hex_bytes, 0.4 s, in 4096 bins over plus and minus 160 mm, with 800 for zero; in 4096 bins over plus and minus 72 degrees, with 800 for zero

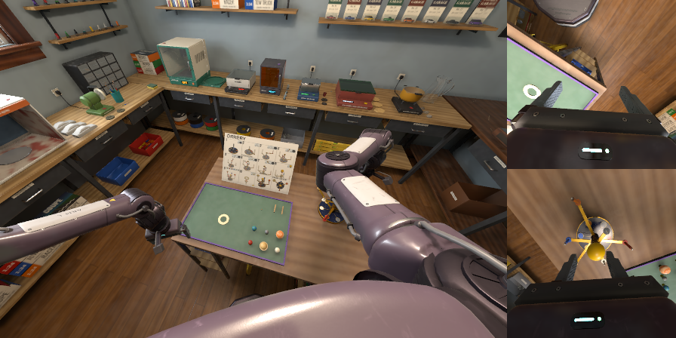R 441 646 446, 1 100 1, -59 2 -81, 55. L -330 715 247, 0 100 0, -97 0 -26, 110. Base. Camera 854, 0 75 66, 100 0 0

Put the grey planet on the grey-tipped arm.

7E06E17CF88B80E5D280C800800800800800800000800800800
